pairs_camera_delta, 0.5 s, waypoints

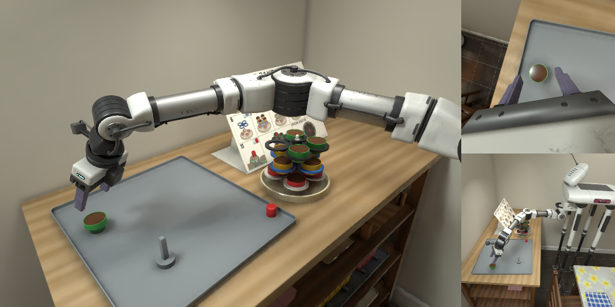R -309 93 675, -42 71 57, 36 -45 82, 66. Base. Camera 482, -4 -89 -46

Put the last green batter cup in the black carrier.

position x=-10 y=+19 z=+8 rotation rx=+0.1 ry=-1.6 rz=-0.2 | base forward=+0 left=+0 turn_left=+0.0
